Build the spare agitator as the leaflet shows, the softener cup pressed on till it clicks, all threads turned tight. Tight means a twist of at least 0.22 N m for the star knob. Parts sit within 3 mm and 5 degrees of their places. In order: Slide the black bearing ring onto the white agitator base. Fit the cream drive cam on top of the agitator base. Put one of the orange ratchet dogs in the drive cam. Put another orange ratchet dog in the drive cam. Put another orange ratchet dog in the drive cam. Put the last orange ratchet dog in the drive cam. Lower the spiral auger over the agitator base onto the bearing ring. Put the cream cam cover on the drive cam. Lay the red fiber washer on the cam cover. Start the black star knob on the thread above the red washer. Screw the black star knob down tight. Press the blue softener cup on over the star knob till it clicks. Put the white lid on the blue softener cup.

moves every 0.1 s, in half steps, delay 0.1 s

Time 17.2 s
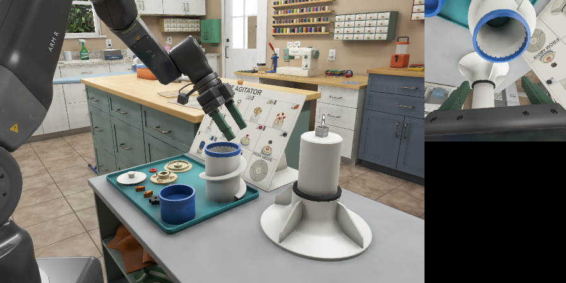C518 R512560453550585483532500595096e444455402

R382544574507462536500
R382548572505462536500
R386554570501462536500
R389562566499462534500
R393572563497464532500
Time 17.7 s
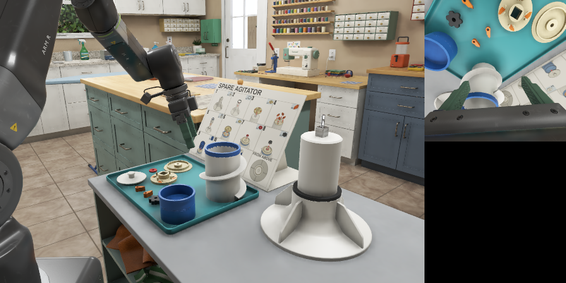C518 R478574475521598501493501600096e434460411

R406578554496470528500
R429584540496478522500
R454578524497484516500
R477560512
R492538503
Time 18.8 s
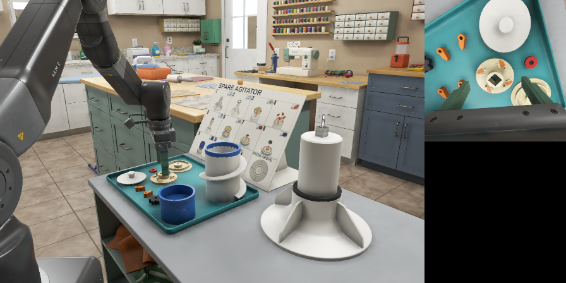C518 R458597487500600500471500596096e432474425

R500500498
R502500498
hold
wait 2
R498510498
R498522498
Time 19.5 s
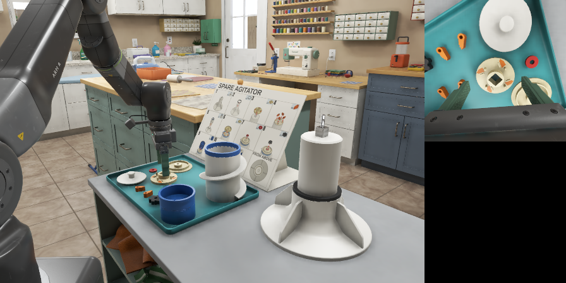C518 R459598487500600500471500596096e432475425

R498530498
R500530498
R500524498
R500518498500500502482
R498510498
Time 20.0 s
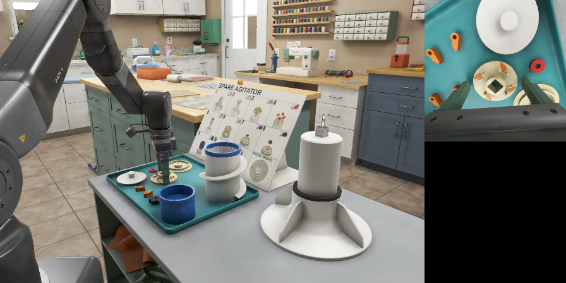C518 R459605487500600500471500596096e433479428

R500502498500500500500
hold
hold
hold
R498494500
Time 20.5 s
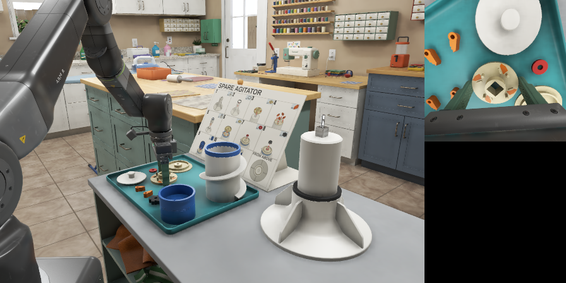C518 R459606486500600500471500596083e433480428

R500478498500500500494
R502454496
R513424489
R528402479500502500500
R549392466500506500500
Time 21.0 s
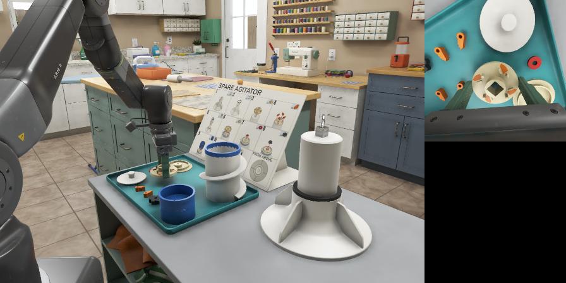C518 R460597486500600500471500596083e433474424

R564394452500508500500
R577402443500508500500
R587408438500508500500
R593418436498508500500
R595424434498510498500
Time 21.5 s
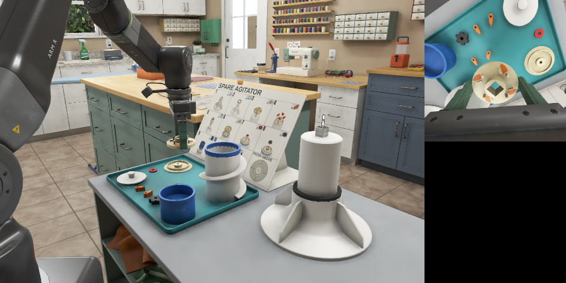C518 R478571473500600501477499597083e440458407

R598430431500510498500
R600434429500510500500
R600438427500510500500
R602440427498510498500
R602442425498510498500
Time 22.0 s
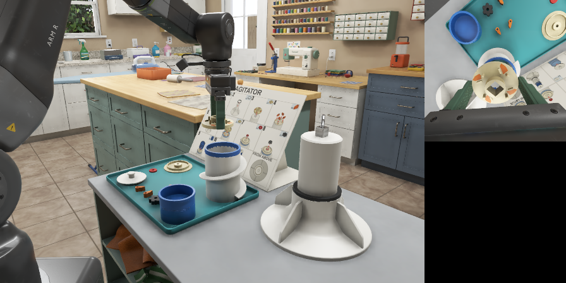C518 R504552455499600501486499599083e450451393

R602444427500510500500
R604446427500512500500
R604450425500512500500
R606454423500510498500
R604460425500510498500
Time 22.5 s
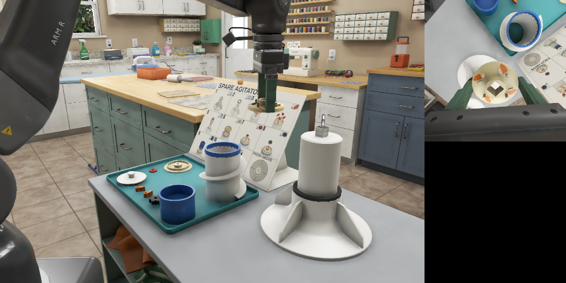C518 R533538436499600500497500600083e461451384

R596472431500510500500
R583488441500510500500
R555506459
R526516478
R507512491
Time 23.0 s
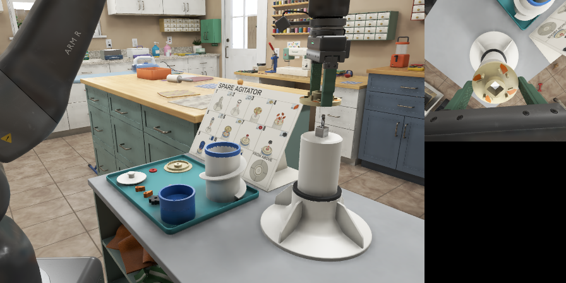C518 R556533420499600500505500600083e474456380

R502504496
hold
hold
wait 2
R496496500
hold
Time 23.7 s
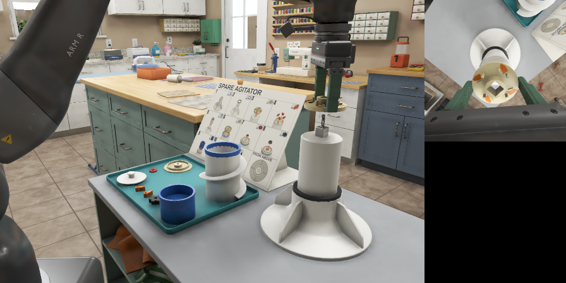C518 R557535419500600500505500600083e475456380

hold
R496498498500502500500
hold
hold
R498510498
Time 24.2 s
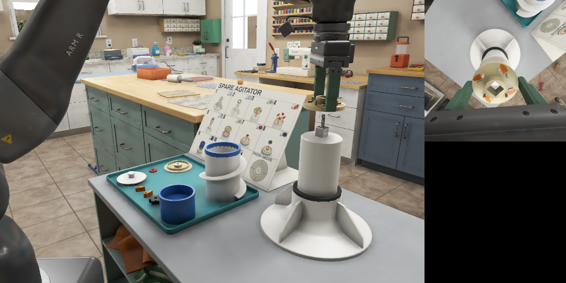C518 R557535419500600500505500600083e475456380

R498522498
R498532500500502500500
R498532498
R498528498
R498522498
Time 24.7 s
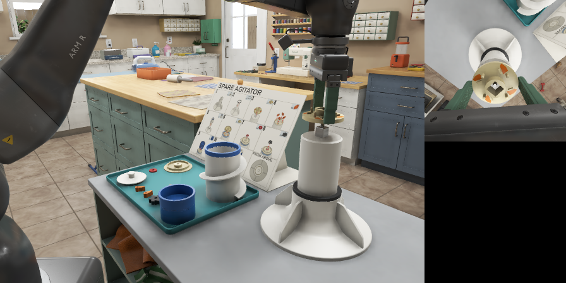C518 R557543419500600500506500600083e477458381

R498512498
R498504498
hold
hold
R498500498
R498504498
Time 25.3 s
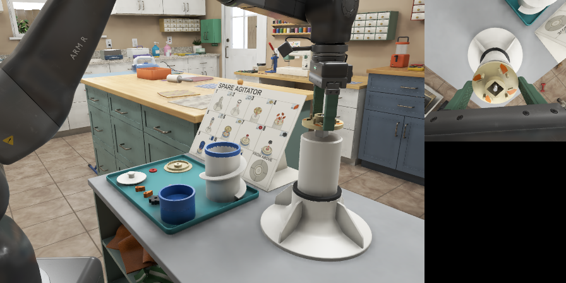C518 R557545419500600500506500600083e477458381

R498506500
R498508500
R498508498
R498508498
R498506498
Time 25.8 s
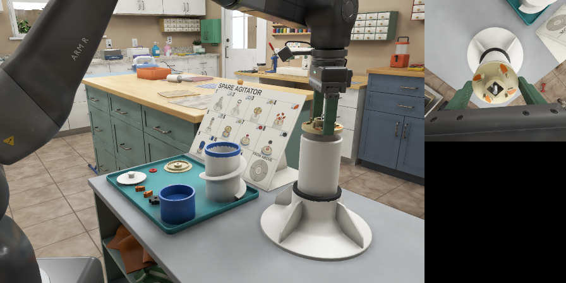C518 R557547419500600500506500600083e477459381

R498508498
R498508498
R498508498
R498506498
R498506498
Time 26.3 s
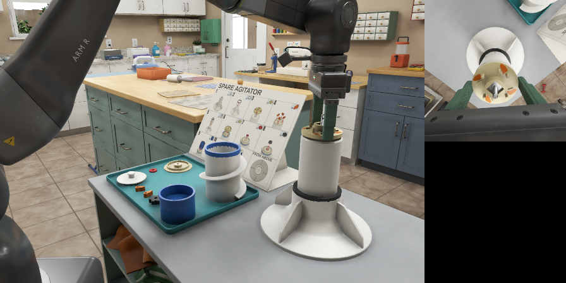C518 R557550419500600500506500600083e478459382

R498504498
R498502498
hold
hold
R498498500500500498510
R498498500500500498509
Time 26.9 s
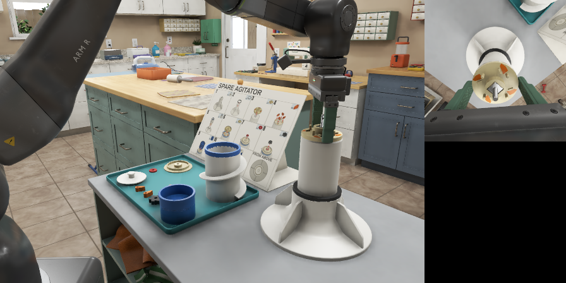C518 R557551419500600500506500600083e478460382

hold
hold
hold
hold
R498496498
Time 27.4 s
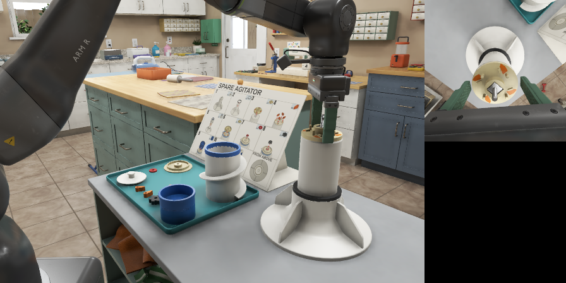C518 R557551419500600500506500600092e478459382

R498480498
R494462499500500500496
R477448508500506500500
R452448522500514500492
R417462539500526500500
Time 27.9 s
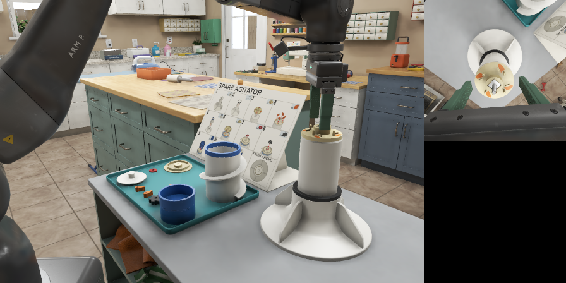C518 R552542421500600500511500599080e473455381

R390482550500534500491
R374498557500538500500
R373508559500540502492
R373514559500540502500
R374520557500540500491
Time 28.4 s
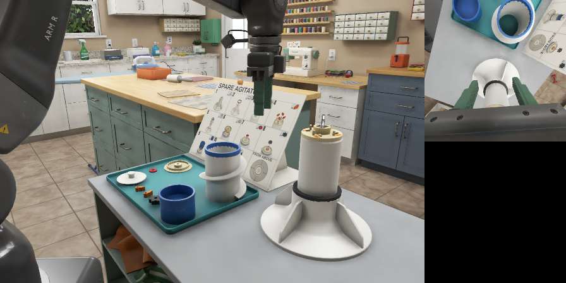C518 R524541435500600500541500591063e458448382

R374528557500540500500
R378540555500538500493
R386558552500536502500
R396576547502534502492
R409594540502530500500
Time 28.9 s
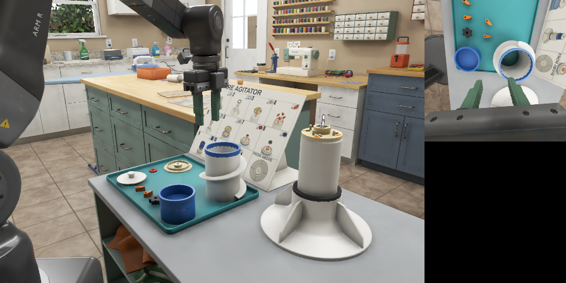C518 R490555451500600500572500570039e443446389

R425608533500524500500
R442620525500518500500
R457626518500514502500
R473618510502508502500
R486604505502504500500
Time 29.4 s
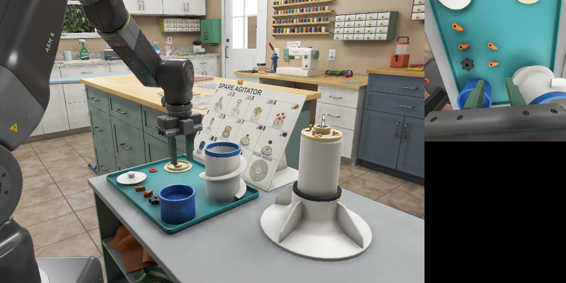C518 R476584457500600499582501558039e441455404

R494574501
R496548498
R498522498
hold
hold
